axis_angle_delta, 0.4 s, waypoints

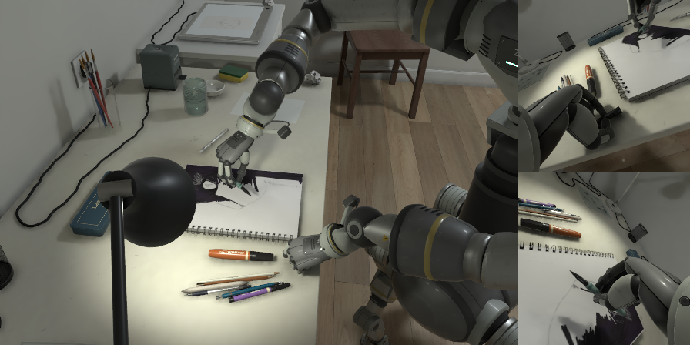R 572 -369 65, 0 0 -100, 100 0 0, 5, tips 13 29 104, 20 47 106, 5 48 105, -9 36 47, -18 35 43. L 564 -137 -2, -19 -27 -94, -82 58 0, 0, tips 15 -29 90, 16 -46 92, 5 -38 53, -8 -35 47, -19 -36 43. Camera 1019 331 725, -47 -64 -61, -81 59 0

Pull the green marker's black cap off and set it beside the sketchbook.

right position: 0.0 0.0 0.0; gripper: 0.0; thumb: 0.3 2.1 -0.9; index: -0.2 -1.0 -0.4; middle: -0.1 -1.0 -0.5; ring: 0.0 0.0 0.0; little: 0.0 0.0 0.0
left position: 0.0 0.0 -0.1; gripper: 0.2; thumb: 0.0 0.1 0.0; index: 0.0 -0.1 0.0; middle: 0.0 0.0 0.0; ring: 0.0 0.0 0.0; little: 0.0 0.0 0.0
